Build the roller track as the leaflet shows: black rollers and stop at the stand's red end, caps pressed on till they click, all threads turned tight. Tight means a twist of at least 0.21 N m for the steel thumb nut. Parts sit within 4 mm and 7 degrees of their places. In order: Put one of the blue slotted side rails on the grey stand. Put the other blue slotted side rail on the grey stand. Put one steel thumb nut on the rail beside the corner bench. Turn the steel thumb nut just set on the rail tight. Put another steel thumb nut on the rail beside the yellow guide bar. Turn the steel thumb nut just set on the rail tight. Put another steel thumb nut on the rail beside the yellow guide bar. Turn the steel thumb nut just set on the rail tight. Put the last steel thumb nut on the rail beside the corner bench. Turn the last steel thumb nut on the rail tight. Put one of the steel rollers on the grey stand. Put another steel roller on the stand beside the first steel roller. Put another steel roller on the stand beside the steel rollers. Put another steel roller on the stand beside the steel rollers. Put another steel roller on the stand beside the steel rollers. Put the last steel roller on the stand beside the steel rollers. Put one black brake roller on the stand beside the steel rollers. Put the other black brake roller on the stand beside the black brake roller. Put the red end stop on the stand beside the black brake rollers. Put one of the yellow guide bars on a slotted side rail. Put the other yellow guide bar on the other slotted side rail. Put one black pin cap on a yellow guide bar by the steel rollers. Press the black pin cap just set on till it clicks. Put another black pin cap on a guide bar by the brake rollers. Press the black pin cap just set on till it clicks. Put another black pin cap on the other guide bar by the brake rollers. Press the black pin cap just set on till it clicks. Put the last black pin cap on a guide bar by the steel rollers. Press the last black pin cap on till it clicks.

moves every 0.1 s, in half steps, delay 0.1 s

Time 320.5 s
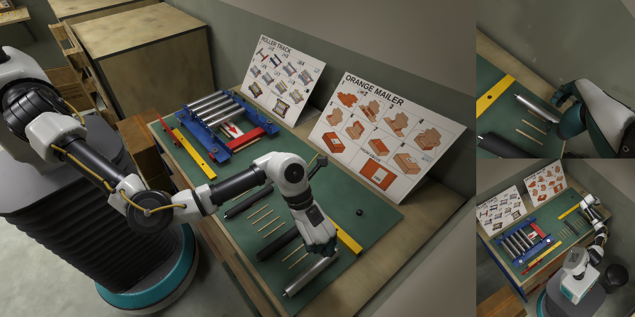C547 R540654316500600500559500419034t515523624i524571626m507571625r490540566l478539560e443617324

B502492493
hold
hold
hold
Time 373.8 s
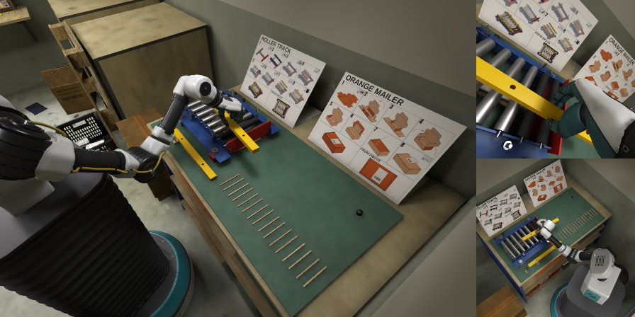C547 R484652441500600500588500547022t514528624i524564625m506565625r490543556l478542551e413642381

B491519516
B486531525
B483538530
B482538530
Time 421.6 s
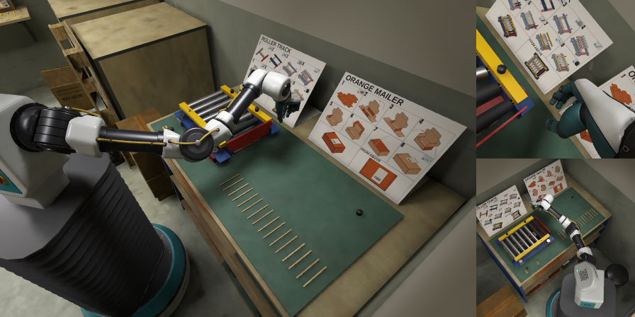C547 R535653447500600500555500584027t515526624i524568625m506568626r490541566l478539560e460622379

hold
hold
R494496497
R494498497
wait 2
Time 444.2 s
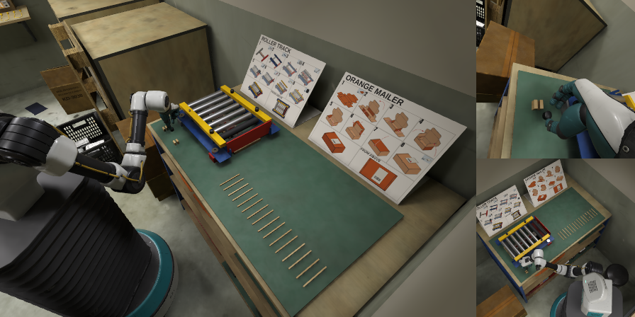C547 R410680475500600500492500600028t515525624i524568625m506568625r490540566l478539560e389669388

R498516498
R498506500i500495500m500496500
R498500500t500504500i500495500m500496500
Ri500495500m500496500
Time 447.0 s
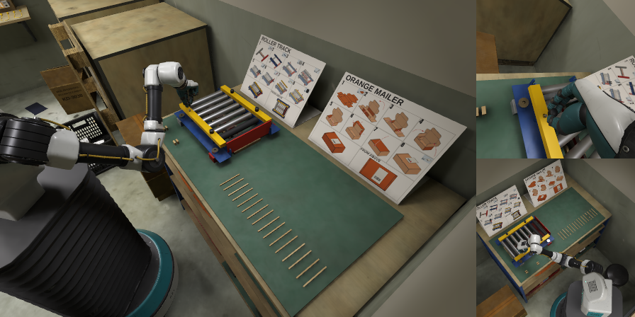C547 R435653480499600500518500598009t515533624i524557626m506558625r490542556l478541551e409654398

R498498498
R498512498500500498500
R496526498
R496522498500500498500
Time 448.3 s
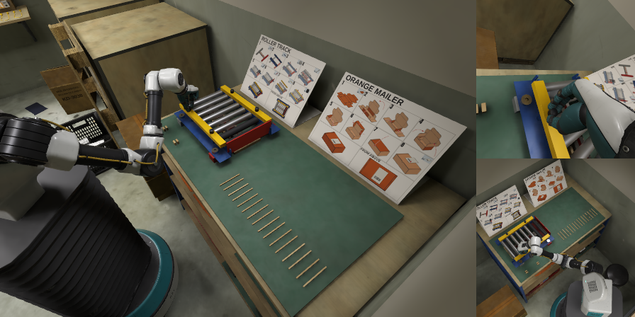C547 R435659480501600500518500598009t515533624i524557626m506558625r490543556l478541551e408656396

R498504500
R498502498t501517494i498490496
hold
hold
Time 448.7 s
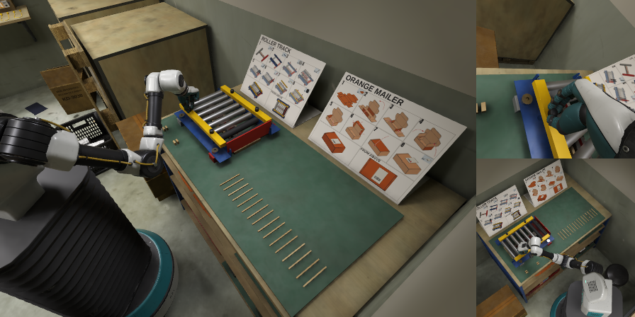C547 R435660480501600500518500598009t515533624i524556626m506558625r490543556l478541551e408657395

hold
hold
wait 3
Rt501509498i499495499m500496499
Rt500501500i500499500m500499500
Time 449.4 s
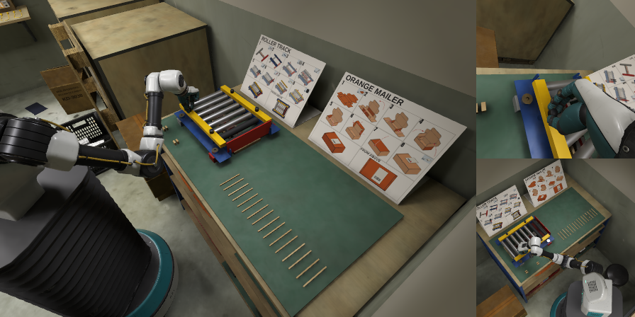C547 R435660480500600500518500598009t515533624i524556625m506558625r490543556l478541551e408657395

R498496498500500502500t500498500i500502500m500502500
Rt500496499i500504499m500504499
R498498498500500500500t500496499i500505499m500504499
hold
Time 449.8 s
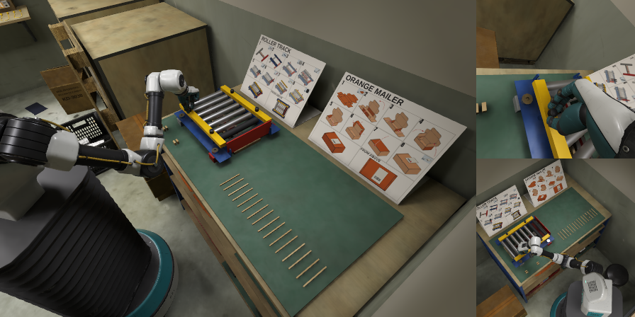C547 R435660480499600500518500598014t515531624i524558626m506560625r490543556l478541551e408657395

Rt500499500i500505500r500499501l500499501
Rm500501501r501497503l500499504
R498494500t500501501r500498506l500499503
R498488498i499500500r500499504l501499505
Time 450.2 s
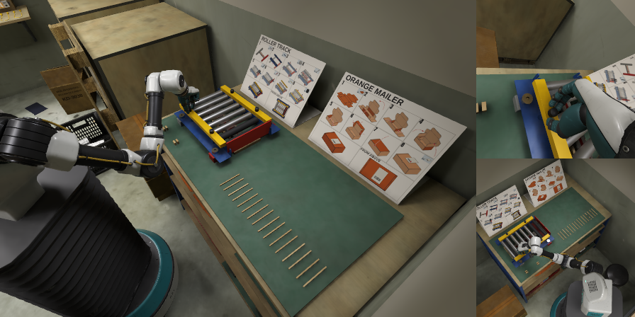C547 R435661480500600500518500598021t515528624i524564625m506563625r490541557l478541552e408657395

R498484498r500500503l501499504
R498484498r500500502l501499504
R498486498r500500502
R498486498r500500502
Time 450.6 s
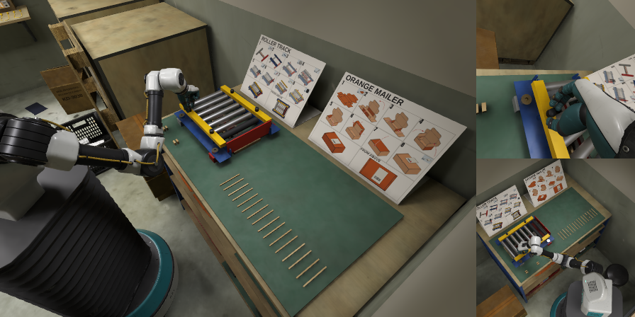C547 R435658480500600500518500598020t515529625i524564625m506564625r490540562l478539558e409656396

R498484498r500500502l500500501
R498486498r500500502
Rr500500502
hold
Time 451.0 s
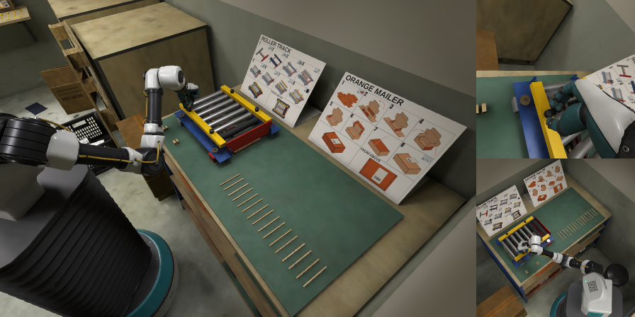C547 R436656479500600500518500598020t515529625i524564625m506564625r490540565l478539559e409655396

Rt500507500i500496501m501495500
hold
Rt500507500i500495500m500495500
Rt500506500i500493500m500494500
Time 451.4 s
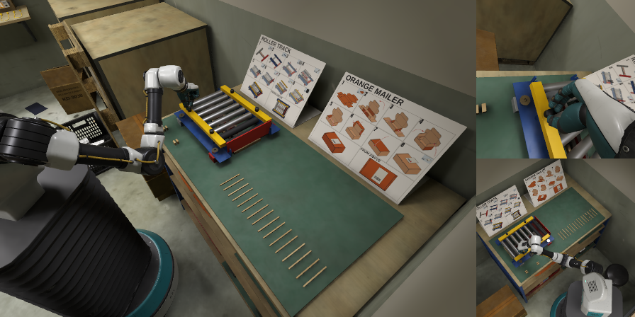C547 R436656479500600500518500598011t515534625i524561626m507560625r490540566l478539559e409655396

Rt500506500i500493500m500495500
Rt500506500i500494500m500494500
Rt500503499i500496499m500499499
R496502500t501512495i499493497m499495497r500500499l501500499
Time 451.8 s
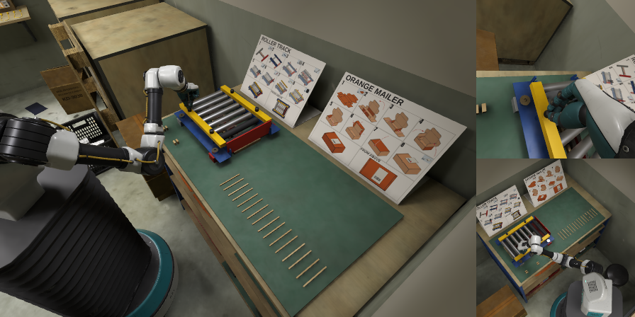C547 R436656479500600500518500598000t515541625i524553626m506553626r490540566l478539559e409655396

R496506500t503525489i497488495m499489494r500500497l501500497
R498508498t505536480i495483491m498483490
R498510498t504529485i496486493m499487493r500500497
R498514498t503523489i497489495m499490495r500500497l501500498
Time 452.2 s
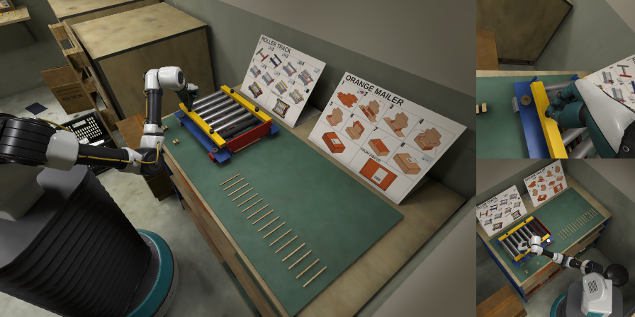C547 R435657479500600500518500598000t515546623i525550624m506550623r490540563l479539557e409656396

R500518500t502517492i497493497m499493497l500500498
R502522500498500502500t502512495i498494498m500496498r500501498
R500524500t501506498i498497499m499499500l500501499
R500526500t501504499i499498500m500500501r500501500l500501500
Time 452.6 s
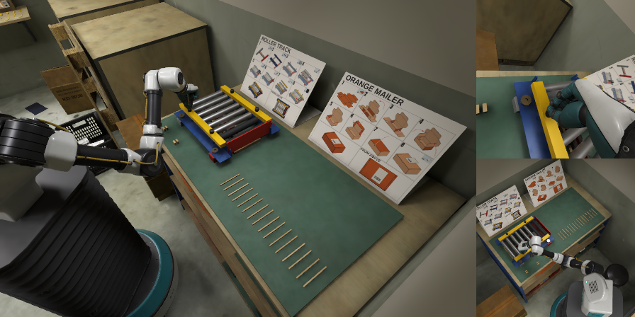C547 R435657479500600501518499598000t515546623i524550625m506550623r490540560l479539555e409656396

R502528500i499498499r500501501l500500501
R502530500r500500502l500500502
R500534500
R500536500
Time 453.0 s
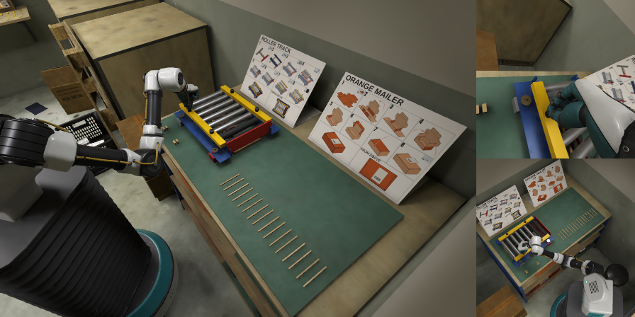C547 R435657479500600501518499598000t515545624i524552625m506550623r490541562l478540556e409656395

R500538500
R500542500
R500544500
R500548500
R502550500
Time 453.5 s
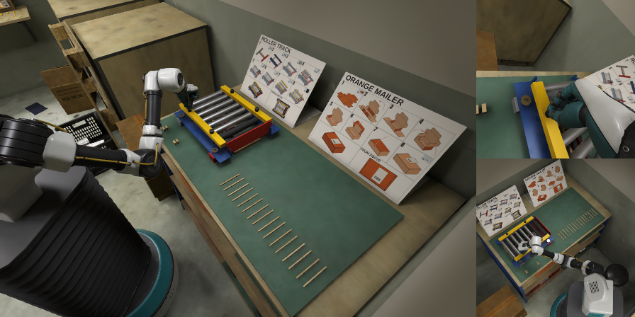C547 R435657479500600502518498598000t515545624i524552625m506550623r490541562l478540556e409656395

R502502504498500502500
R502502502
Rt500505498m500499500
hold
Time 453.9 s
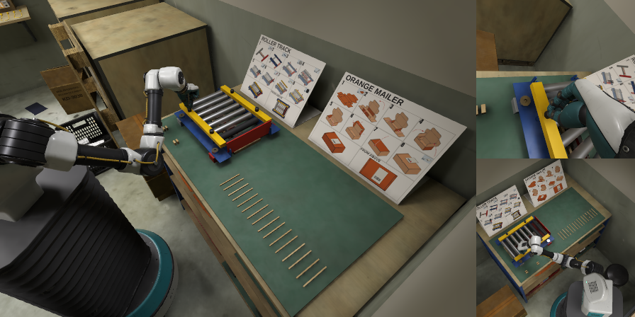C547 R436657480500600501518499598000t516543624i524552625m506551624r490541562l478540556e409656396

Rr500500501
hold
R496498498498500500500t500505498m500499499
R496476496t499499499i500502500m500504500r500500501l501500501
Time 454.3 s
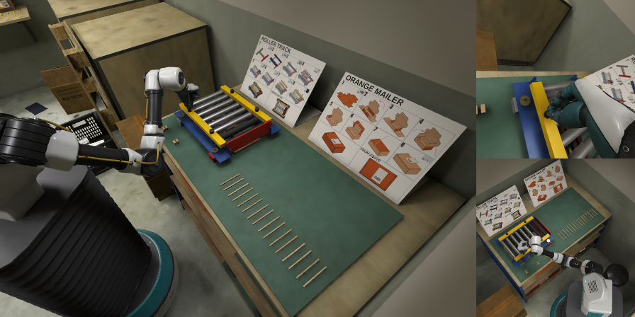C547 R436657480500600501518499598000t516544624i524552625m506551624r490541563l478540557e409656396

R493448493t500494500i500504500m500505500r500500502l500500502
R481422482504500494500t500479501i502517501m500515501l500499503
R468414469509500491500t500467501i501526500m500526501r500500502l500500502
R461410463513500489500t500470501i500523501m500523501l500500501
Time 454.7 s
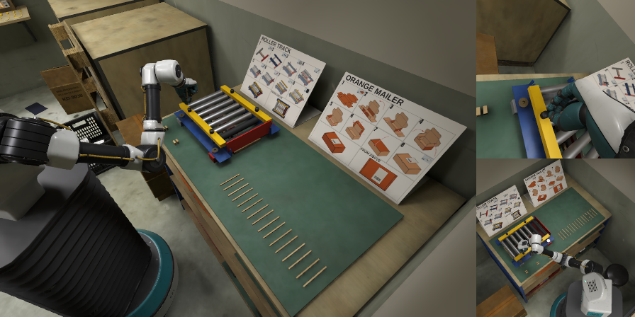C547 R434648478501600501518498598005t515538624i524557625m506558625r490541565l479540558e410653398

R461418461511500489500i499519499m500519500
R465428465511498489500m500510500
R470442471509498491500
R483466485
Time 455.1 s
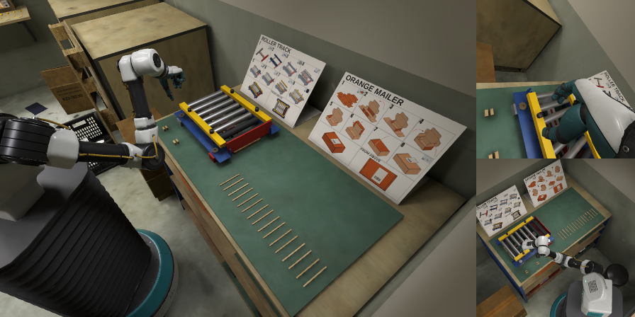C547 R427631471510599511517488598060t515509625i524584625m506584625r490541566l478540559e409652401

hold
hold
hold
R496496498
